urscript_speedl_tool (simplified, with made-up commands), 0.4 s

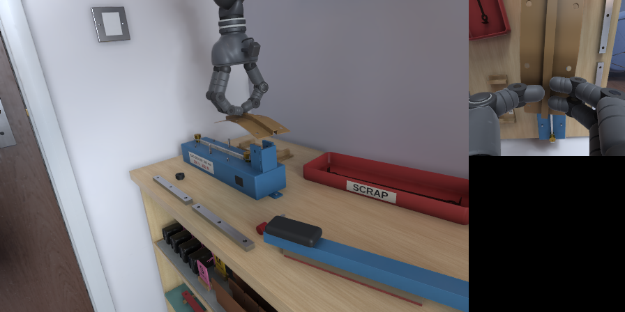R -1 161 729, 0 100 -1, -87 0 -49, 5, tips 0 -15 159, 15 13 160, -15 13 160. Camera 339, -3 35 94, 100 10 0

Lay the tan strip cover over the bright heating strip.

speedl(in_tool([-0.226, 0.037, 0.046, -0.03, 0.01, -0.19]), a=5)
rq_move(255)
set_thumb([0.000, 0.000, 0.000])
set_index([0.000, 0.000, 0.000])
set_middle([0.000, 0.000, 0.000])
